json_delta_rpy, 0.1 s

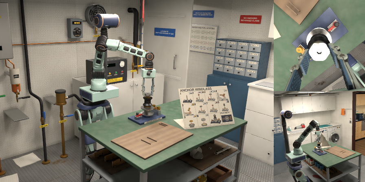R 478 150 1073, 1 -1 -100, -48 -88 0, 52. Base. Camera 1873 -1194 1640, -72 64 -28, 66 75 3

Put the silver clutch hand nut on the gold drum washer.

{"arm": {"position": {"x": 0.0, "y": -0.9, "z": -0.1}, "rotation": {"roll": -0.4, "pitch": -0.3, "yaw": -11.2}, "grip": 0.30}}
